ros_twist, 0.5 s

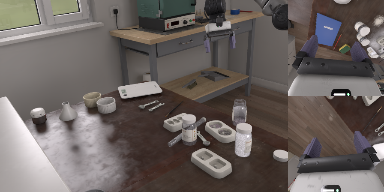R 321 -360 1031, 14 29 -95, 84 -55 -5, 94. L 615 389 1006, 7 -4 -100, 30 -95 6, 94. Base. Camera 1231 409 1345, -50 -77 -40, -81 58 -9

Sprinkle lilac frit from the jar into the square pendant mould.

right_twist: {linear: {x: 0.055, y: 0.048, z: -0.093}, angular: {x: 0.57, y: -0.21, z: 0.25}}
right_gripper: {position: 0.094}
left_twist: {linear: {x: 0.000, y: 0.000, z: 0.000}, angular: {x: 0.00, y: 0.00, z: 0.00}}
left_gripper: {position: 0.094}
cmd_vel: {linear: {x: 0.000, y: 0.000}, angular: {z: 0.000}}
